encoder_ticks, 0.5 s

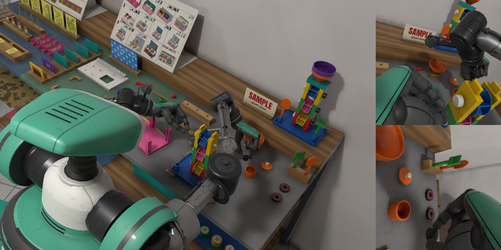R joints 101 6 -89 46 47 -111 68, 643 -164 116, -37 -35 -86, 70 -71 -1, 6, tips 15 31 124, 16 62 126, 7 44 69, -10 41 61, -21 40 55. L joints 53 53 -40 124 61 -45 80, 522 31 198, 2 -86 -51, -100 -1 -1, 0, tips 15 -37 124, 16 -56 125, 6 -44 74, -10 -40 66, -21 -39 59. Torso joints 175. Base. Camera -256 -505 1079, 61 41 -67, 63 -77 10
3194,2113,1032,2573,2579,785,2817,6,15,31,124,16,62,126,7,44,69,-10,41,61,-21,40,55,2656,2651,1595,3460,2748,1538,2955,0,15,-37,124,16,-56,125,6,-44,74,-10,-40,66,-21,-39,59,175,0,0,2048

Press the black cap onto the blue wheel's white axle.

3162,2369,1172,2969,2649,839,2917,0,15,37,124,16,57,125,6,43,69,-10,41,61,-21,40,55,2656,2651,1595,3460,2748,1538,2954,0,15,-38,124,16,-56,125,6,-44,73,-10,-40,66,-21,-39,59,175,0,0,2048
